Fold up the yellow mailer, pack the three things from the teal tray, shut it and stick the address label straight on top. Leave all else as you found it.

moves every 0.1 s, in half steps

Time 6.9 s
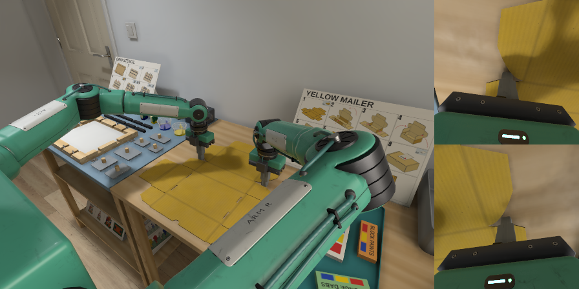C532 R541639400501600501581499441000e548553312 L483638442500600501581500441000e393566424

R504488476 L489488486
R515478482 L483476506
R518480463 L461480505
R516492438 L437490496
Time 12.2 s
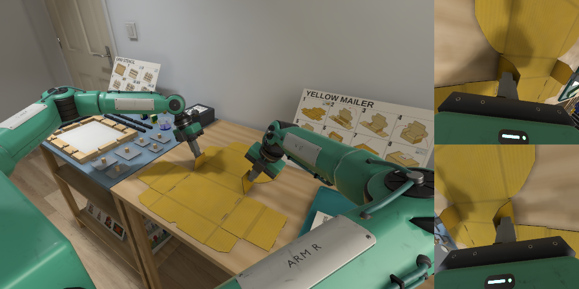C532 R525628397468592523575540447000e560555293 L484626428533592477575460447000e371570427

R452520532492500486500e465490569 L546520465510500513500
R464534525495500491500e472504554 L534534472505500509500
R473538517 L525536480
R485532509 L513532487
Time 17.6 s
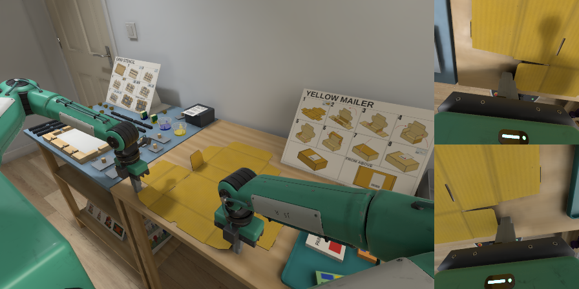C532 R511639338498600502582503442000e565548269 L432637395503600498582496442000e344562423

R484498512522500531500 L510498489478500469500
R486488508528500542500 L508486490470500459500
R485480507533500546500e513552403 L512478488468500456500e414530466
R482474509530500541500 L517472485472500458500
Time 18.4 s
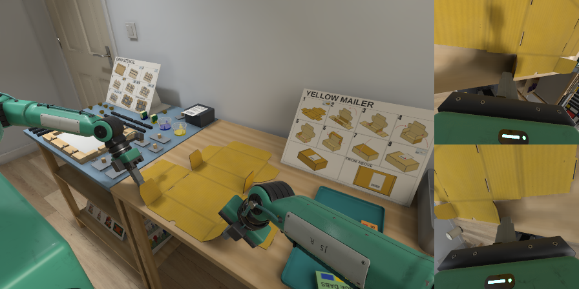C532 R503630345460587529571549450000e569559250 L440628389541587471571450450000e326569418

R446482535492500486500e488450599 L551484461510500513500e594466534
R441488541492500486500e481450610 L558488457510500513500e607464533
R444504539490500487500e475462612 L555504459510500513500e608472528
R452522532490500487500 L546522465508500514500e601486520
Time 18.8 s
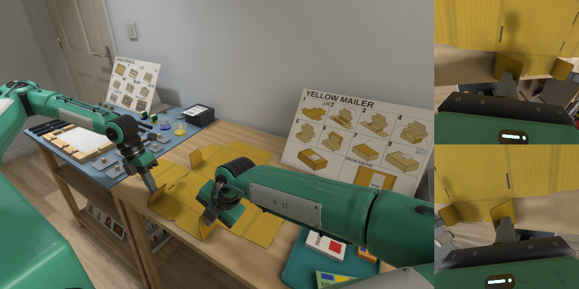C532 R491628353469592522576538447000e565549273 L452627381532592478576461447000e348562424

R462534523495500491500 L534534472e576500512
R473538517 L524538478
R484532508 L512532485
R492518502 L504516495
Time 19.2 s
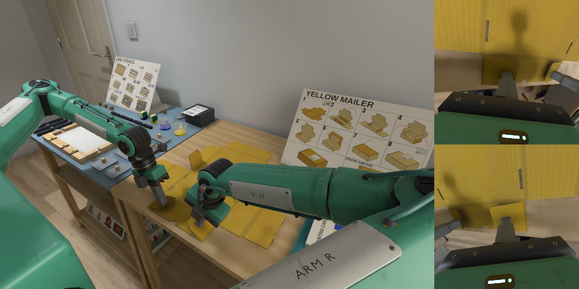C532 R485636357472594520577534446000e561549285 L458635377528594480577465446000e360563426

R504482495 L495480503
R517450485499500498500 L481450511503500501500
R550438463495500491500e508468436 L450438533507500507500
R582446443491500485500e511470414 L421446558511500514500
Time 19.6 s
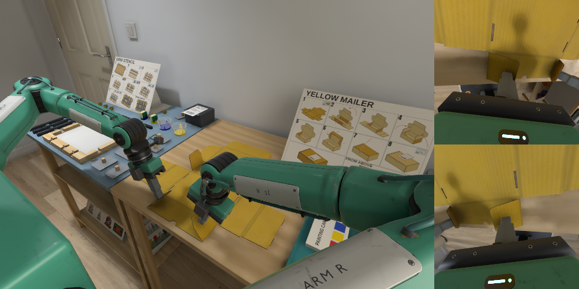C532 R490629353475595518578531445000e563545278 L453627380527595482578468446000e353560425

R606468451487500482500e512486420 L420470584513500518500
R622490470486500481500e508500441 L433492605513500520500
R629502484486500481500e506504456 L443504617513500520500
R629506489487500482500e503504470 L446508619513500520500
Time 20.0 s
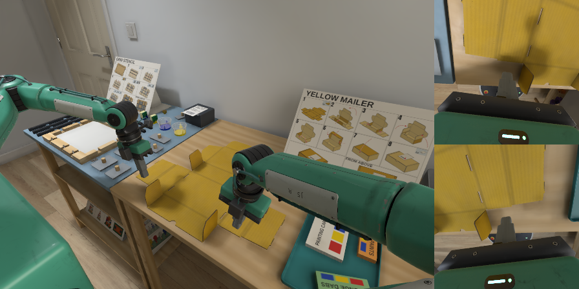C532 R515625346488599509581515443000e565544263 L438623401514599491581483443000e339558421

R626510498488500484500 L455512619513500518500
R622522508488500484500 L468522616512500516500
R604548514492500486500 L478548602510500513500e513512506
R579564515494500490500 L487566578508500509500e517516508
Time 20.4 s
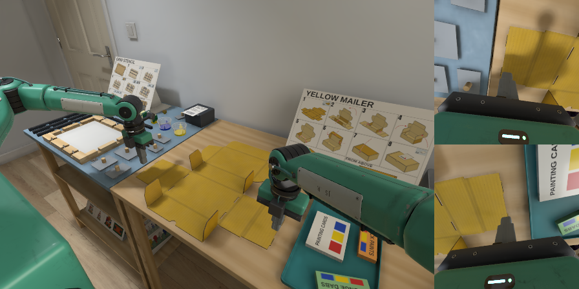C532 R540630348498600502582503443000e566547261 L430629425503600498582496443000e337560421

R545548508 L491548543
hold
R501500497501500497500
L499498498
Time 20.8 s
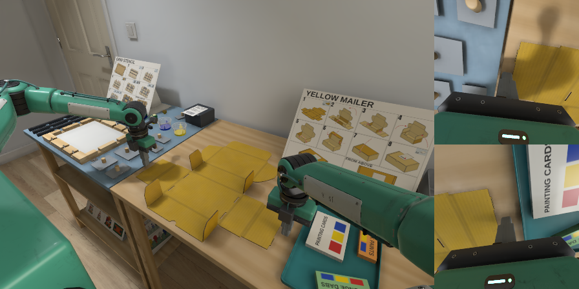C532 R546637349500600500582500443000e566549264 L429635431501600500582499443000e338561422

R500502500 L501504502
R497514502 L501516502
R493524504 L503524501
R488520507 L507518496
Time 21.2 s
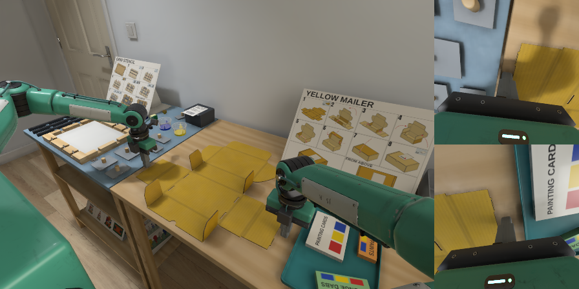C532 R545639349501600500582499443000e566550265 L430638431501600500582499443000e339563422

R485510509 L513508490
R481510511 L514506489
R484510512 L511506491
R486504508 L507500496
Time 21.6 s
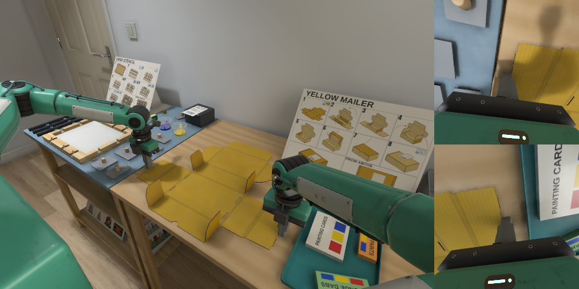C532 R544639350502600499582498443000e566550268 L432638430500600501582500443000e341563423

R488498507 L505494497
R488488507507500507500e500498496 L505484497496502493500
R488478507510500513500 L505474492493502488500
R484464508515500517500 L509462488490500483500
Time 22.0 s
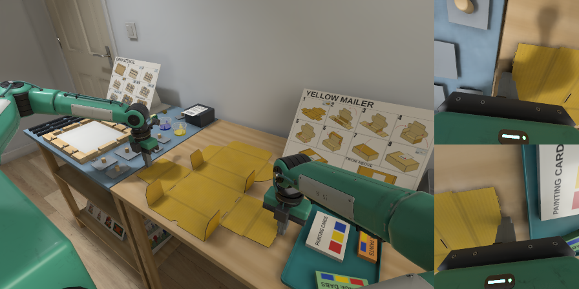C532 R544638351498600501582502443000e566550266 L432636431503600498582497443000e339562422

R480456510517500520500 L516456483485500479500
R473454514516500523500 L524454481484500477500
R473458517516500523500 L525458480485500479500e485498495
R496472500505500509500 L502470496495500491500e492490495
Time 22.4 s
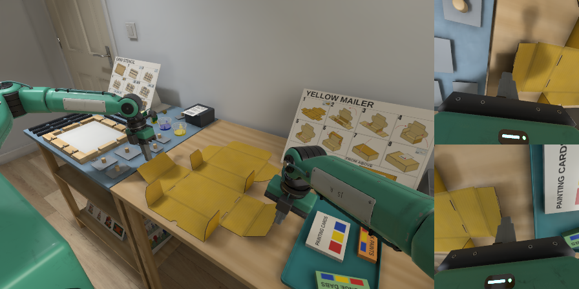C532 R540628353485598512580519443000e567551259 L435627428517598489580480444000e334562420

R520490483495500496500 L480488513502500503500
R513522487502500503500 L483522510498500497500
R497550499512500516500e509538485 L497550499491500485500
R494542501511500514500e506528491 L504542495492500486500
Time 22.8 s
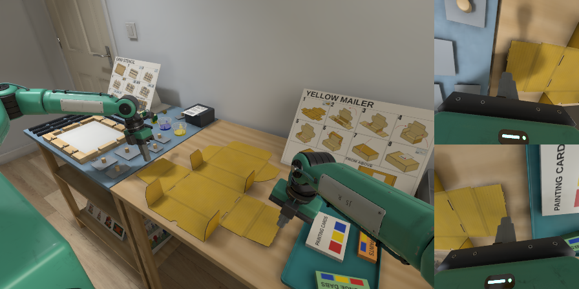C532 R542632352481597514579524444000e568555255 L433631429520597486579475444000e331565419

R498514501 L502514496496500493500
R499498498
hold
hold
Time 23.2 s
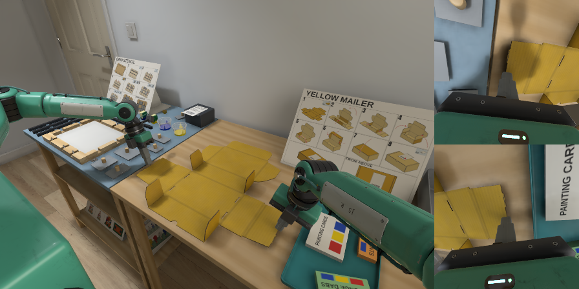C532 R542634352478596516579527445000e568556255 L433633429523596484579472445000e330566419

hold
hold
L498496497
hold
L499498498
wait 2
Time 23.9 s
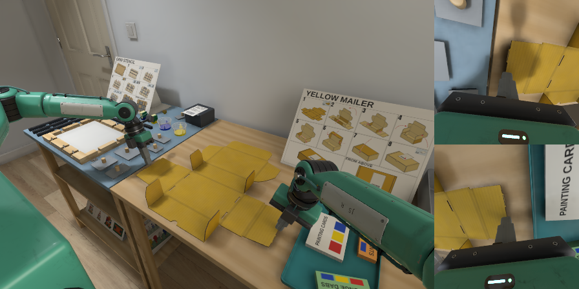C532 R542634352478596516579527445000e568556255 L433633429523596484579472445000e330566419

R499500498500500500534 L499498498500500500534
hold
R499498498
hold
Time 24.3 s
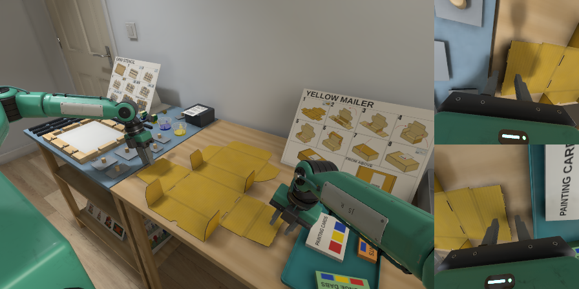C532 R542634352478596516579527445034e568556255 L433633429523596484579472445034e330566419

hold
hold
R497504502503500505500 L502504496497500495500
R493514511511500514500 L509514495491500485500
R486516516513500518500 L514516492489500481500
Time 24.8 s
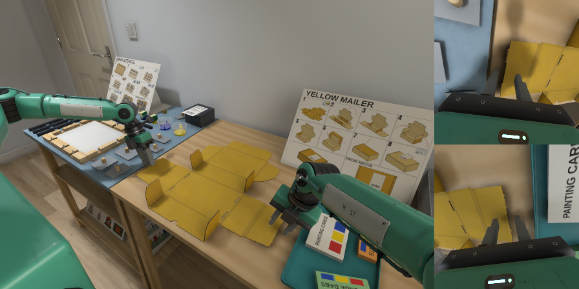C532 R541636353474595519577533446034e569558254 L434634428528594481577466446034e329568419

R479508515512498516500 L518506487489498486500
R480494513512498516500 L518492487488498484500
R485482509515500521500 L513478490485500479500
R485474509519500528500 L511472491482500474500
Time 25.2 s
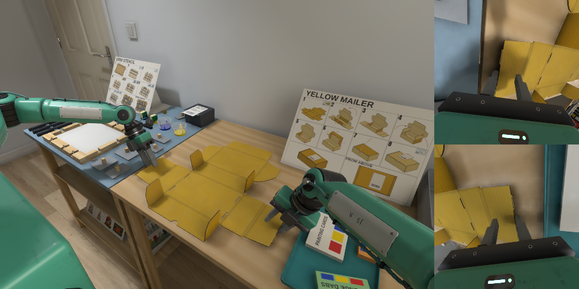C532 R538635356462588527572547450035e569563251 L437633427540588473572452450035e326571418

R480476510522500531500 L512476485480500470500
R478486514518500526500 L518488484483500473500
R469500519513500518500e501516513 L529500478489500481500
R471508518 L528508481e518506510
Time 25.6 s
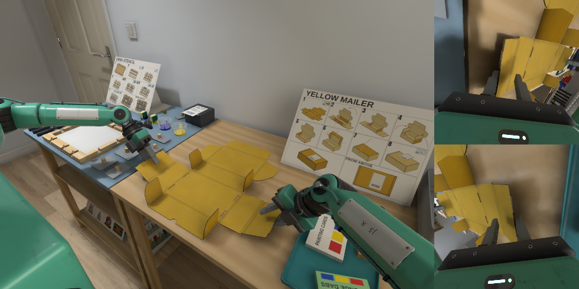C532 R533633359446576538562565457034e570568248 L442631423554575463562434457034e323575417

R485506509502500503500 L514504489498500497500e514498508
R494500501
hold
L499498498
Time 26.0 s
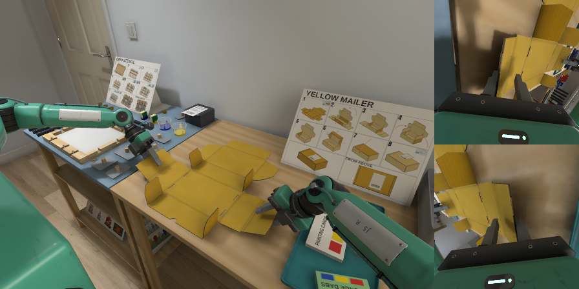C532 R531633360445575538561567457034e570568250 L444631422556574462561433458034e325575417

hold
R499498498500500500466 L501500497500500500466
hold
L499498498
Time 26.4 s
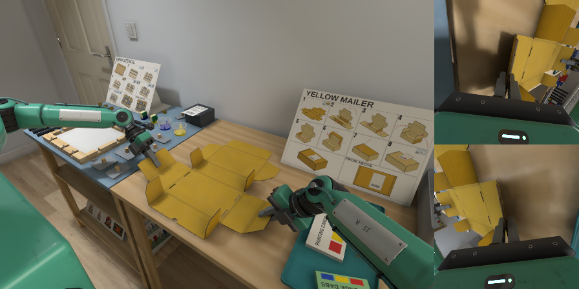C532 R531633361445574538561567458003e570568250 L444631421556574462560432458003e325575417

hold
hold
hold
R501480495493502488500 L503482493506500510500
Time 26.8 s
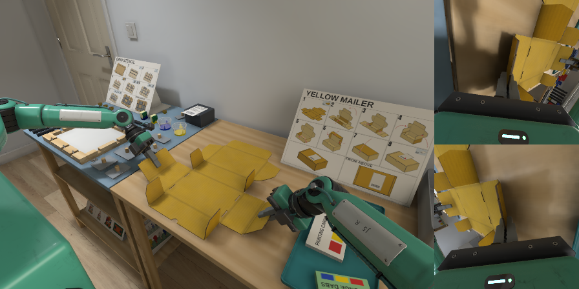C532 R531633361445574538561567457002e570568250 L444631421556574461560432458002e325575417

R497460495487502480500 L513462483514500519500
R488444500483500473500 L524446474518500526500
R477438509481500472500 L532444469519500528500
R463440520478500469500 L540448466520500530500
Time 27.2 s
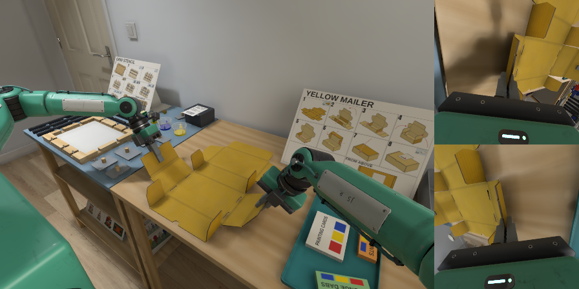C532 R528622362461588528572548450002e568557255 L450621416540588473572452450002e333566420

R452446529478500469500 L545454466522500531500e597430520
R445456536478500469500 L551464461522500531500e611432517
R443468537482500471500 L551474461519500528500e611442509
R453482531486500478500 L541486468515500521500e591458503
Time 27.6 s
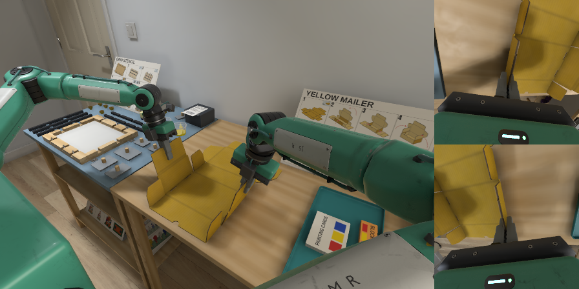C532 R517613369482598513580522444002e562541275 L460613409519597488580478444002e355552424

R471492518493500488500 L525496480507500512500e554476500
R501500497503500501500 L497502499498500497500
R525506480511500514500e524528450 L473508517489500486500
R542516469517500525500e537550419 L457518526484500477500
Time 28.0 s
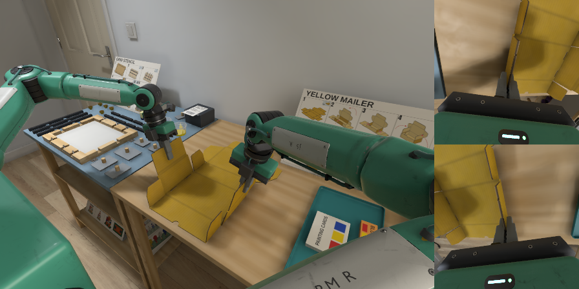C532 R519614368479597515579526445002e561540276 L458614411522596485579473445002e355551424

R546526465519500528500 L454526528482500474500
R543534467518500526500 L457534526482500474500
R534532475515500521500 L466532521485498479500
R519520486 L480522513490498487500
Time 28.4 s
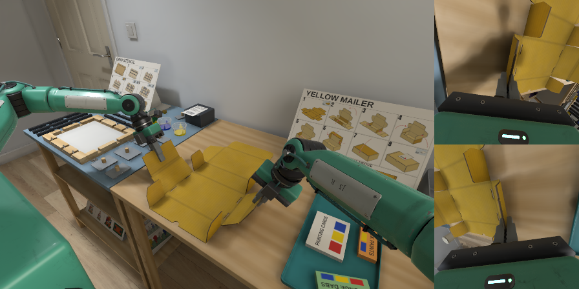C532 R527621362462589527573546450002e568553259 L450621416539588474572453449002e337563421

R506506494502502503500
hold
hold
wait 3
R499496498
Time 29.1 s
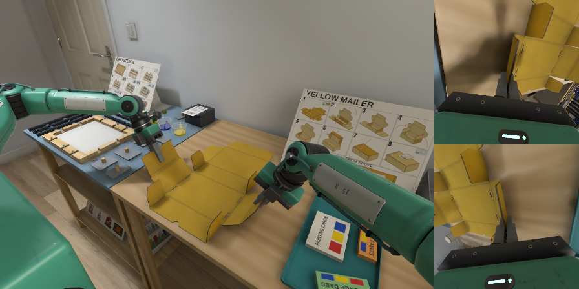C532 R527621362462588527572547449002e568555257 L450621416539588473572452450002e335564421

hold
hold
hold
R499498498500500500534 L497498499500500500534
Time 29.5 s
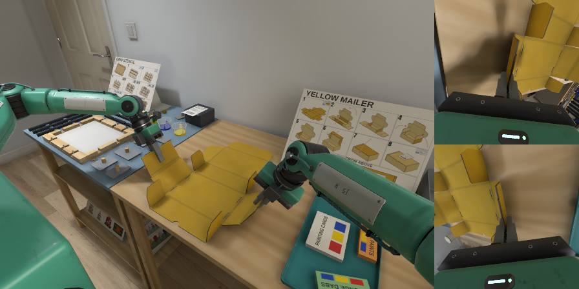C532 R527621362462588527572547449002e568555257 L450621416539588473572452450003e335564421

hold
L499498498
hold
R509488495 L493484507
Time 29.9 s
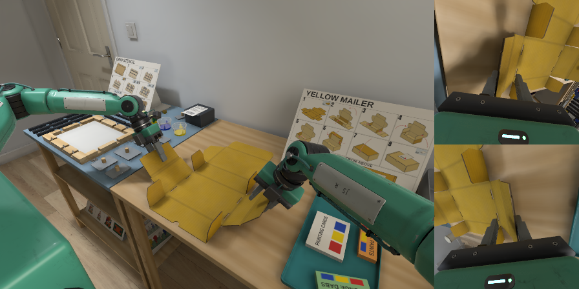C532 R527620361461588527572547449036e568555257 L449621416539588473572452450036e335564421

R523468491504500502500 L480458521498500497500
R533448485505500504500 L471436529497500495500
R532438480502500503500e498492473 L467430527498500497500
R536442506492498498500e494472520 L464440494507498503500
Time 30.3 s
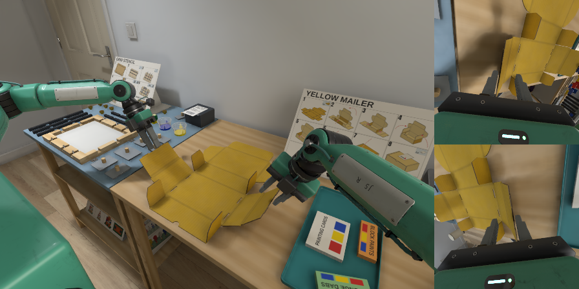C532 R534610359460587528571549450036e568554251 L443608421541587472571450450036e330563419

R548454555474496492500e486458600 L452454445521496508500e463470478
R546472594460492489500e473454667 L454472409532494513500e468466478
R533488611455492488500e452464698 L466488394535494516500e494464490
R505512607457492487500e436486694 L492512395535494516500e538458509
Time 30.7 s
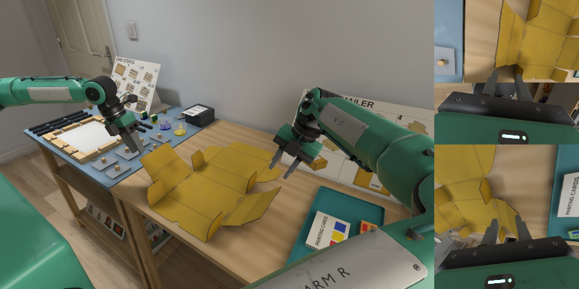C532 R543605379466594500577529443036e562545280 L435604402533594496577470444036e324556415

R472540599461492486500e427510683 L525538398533494515500e591452526
R449560590467494488500e418530665 L548556410529496513500
R440568586468494489500e404546657 L557562413528496511500
R450554564476494491500 L545548432520498509500
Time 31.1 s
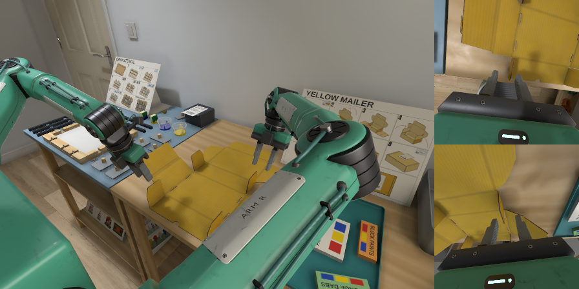C532 R533617398473593475582508443036e545550316 L445616384523596518581491443036e350546421

R471528529 L520522464509500504500
R492504502498500497500 L503502489
hold
hold
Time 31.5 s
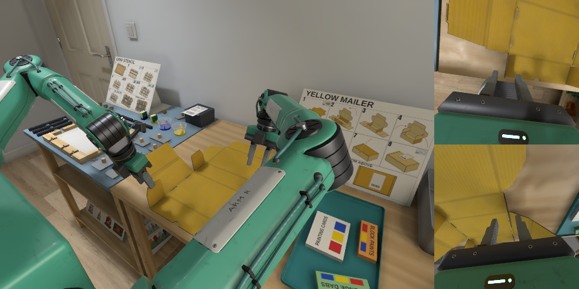C532 R531619400475593472582505443036e539553323 L446617381523595520582493443036e360544422

R493528493496500505500 L509526506504498495500
R486554481493500507500 L515552512511498491500
R483564475489500509500 L516562514512498488500
R485554479492500510500 L512556512512500488500
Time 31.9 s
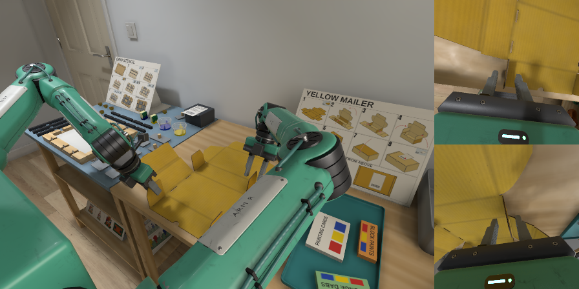C532 R528630396470589466582506443036e540559323 L450628385529592527582491443036e363550424

R487534487494498506500 L505534504507500493500
L502510499
R498498497500500500500
hold
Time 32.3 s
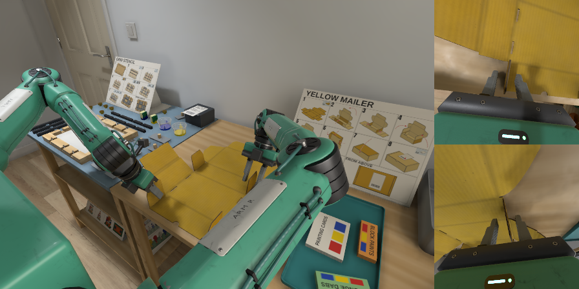C532 R527632395469588465582506443036e541562324 L450631385530591529582491443036e365554425

hold
hold
R499498498500500500464 L499498498500500500464
hold
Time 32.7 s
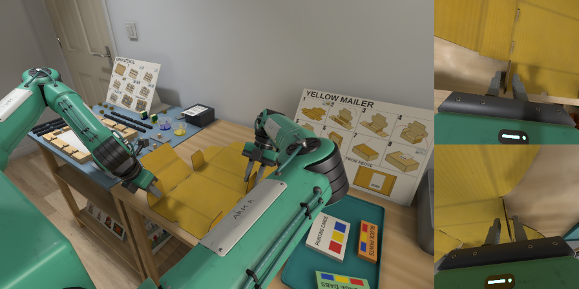C532 R527632395469588465582506443015e541562324 L450631385530591529582491443013e365554425

hold
hold
hold
R500498496
hold
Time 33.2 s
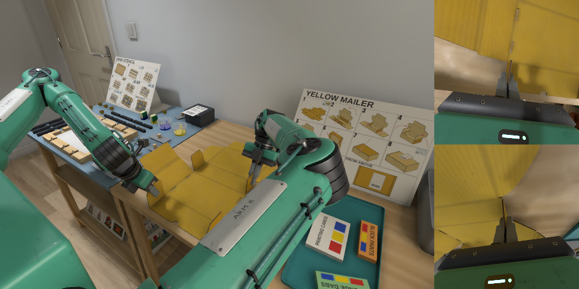C532 R527632395469588465582506443002e541562324 L450631385530591528581491443002e364554425

hold
hold
R499498498 L502494503487500513500e502488496
L506490510470500528500
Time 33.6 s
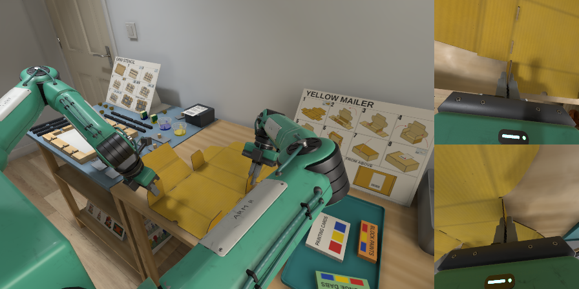C532 R527632395469588465582506443002e541562323 L450630386524595522582492443002e364553425

L512488516457502548500
L518488517450504561500
L522492517446510568500
L523496519442514570500
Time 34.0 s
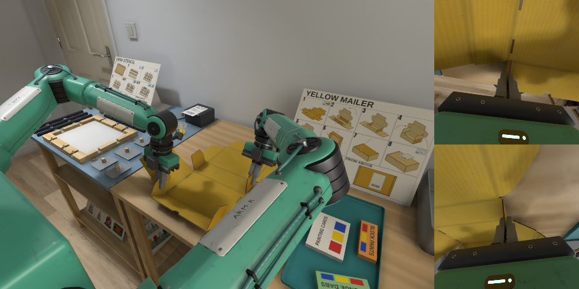C532 R527632395469589465582506443002e541562324 L454627389479597484578506438003e376552424

L520502518444518565500
L519506516447518556500
L515510512453514543500
L509512511462506530500
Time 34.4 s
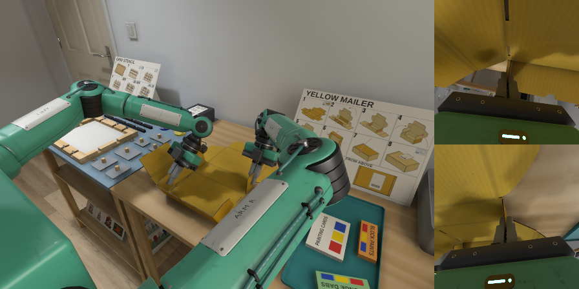C532 R527632395468588465582507443002e541562324 L459627393443569456567508427002e398564422

L503510505479502515500
L497508499493502504500
hold
hold
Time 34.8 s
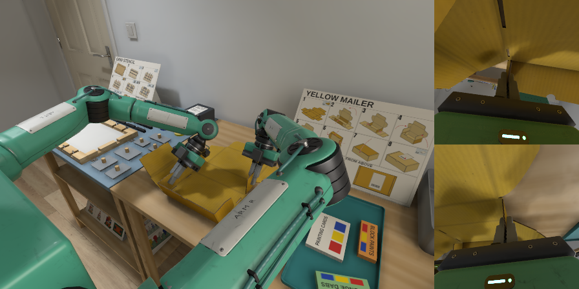C532 R527632395468588465582507443002e541562323 L459627394440564452566506425002e402568421

L496508498500500500540
L496508498500500500540e502500499
L495506496500500500540e502502499
L498498497501500497525e502496499
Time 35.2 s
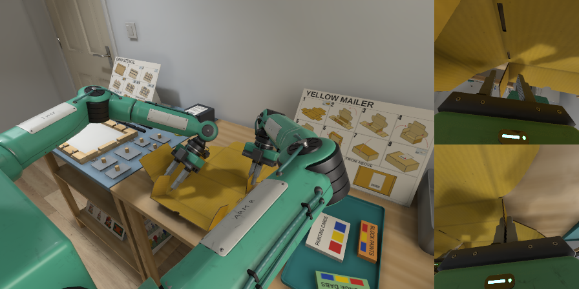C532 R528632395469588465582506443002e541562323 L459628394440563452566506425050e402568421

L499498498
hold
L502494503503498498500
L518468522515492482500
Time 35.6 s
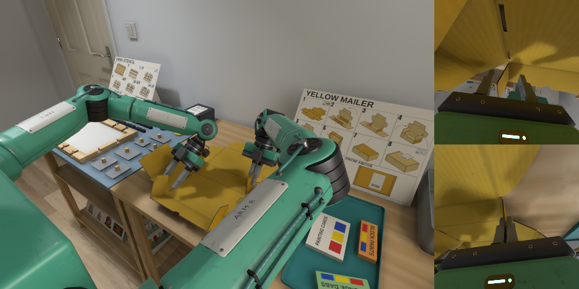C532 R527632395469588465582506443002e541562323 L460627395442566452567506426051e402567421

R498498497503500498500 L532442537526490465500
R496494493518500487500 L515446524525520457500
R494488490535500474500e535440446 L488470500520558460500e468456501
R492486484550500463500e540418424 L479480489518572463500e468464501
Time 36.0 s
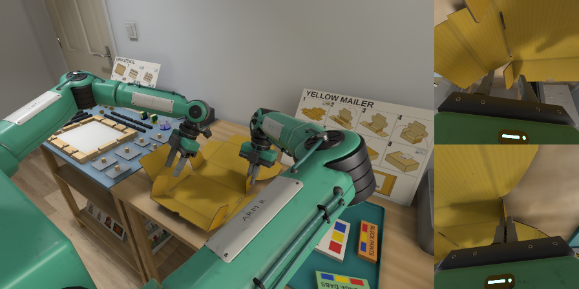C532 R527631394481596481583505444002e545555317 L461618398457587477549500413051e394556422

R487486480558502453500 L479480489516572465500e464474503
R483490480558506446500 L481482488515570467500e458480504
R479492480557510439500 L482482490513568468500e455482504
R477498481552516440500e451414504 L485482491513566468500
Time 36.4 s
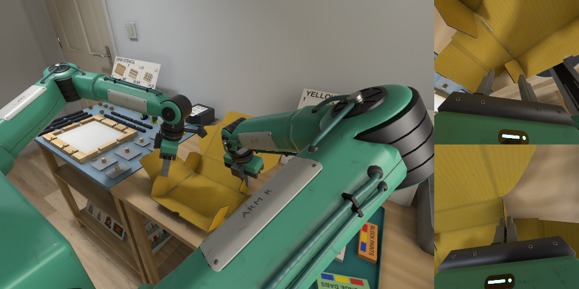C532 R523629390522595523579496439002e546533304 L457614396476597505500505400051e384550423

R479502480552518443500e449450529 L485480488515566467500
R480506482549518449500e476508541 L486478485515570467500
R482508485545518458500e499554545 L487476482516574465500
R488508491537516468500e498556546 L489478481515566467500
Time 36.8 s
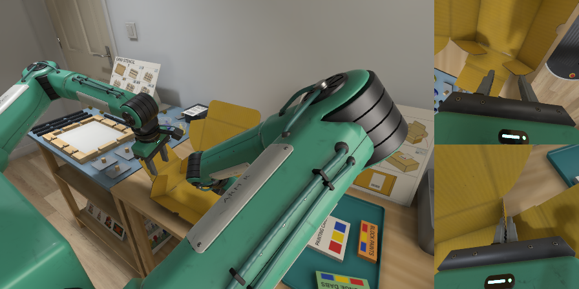C532 R519629386556569546568494427002e541531310 L454610393509597521452523415051e370549424

R492506495520508483500e495534531 L493488488508538483500
Re498516513 L497496495501512495500
hold
hold
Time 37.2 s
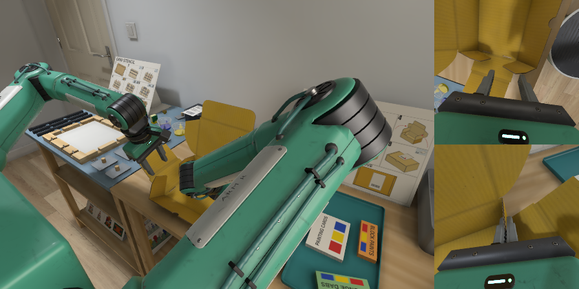C532 R518629386560563549567494426002e540534314 L454609392516596522445527421051e363550424

R503504501500502500528
hold
hold
hold
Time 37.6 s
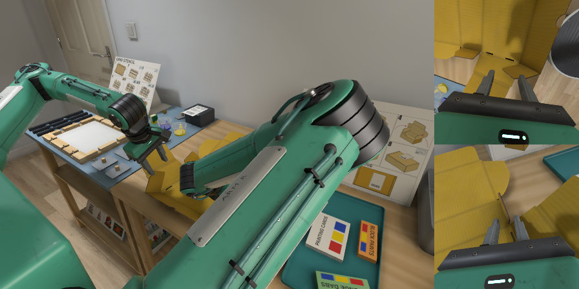C532 R518630386560564548566494425030e540535314 L454609392516596522445527421051e363550424

R498488492495498508500e516502481
R483464473481486526500e550496429
R478440460464478541500e560478395 L501498497
R491426470454478547500
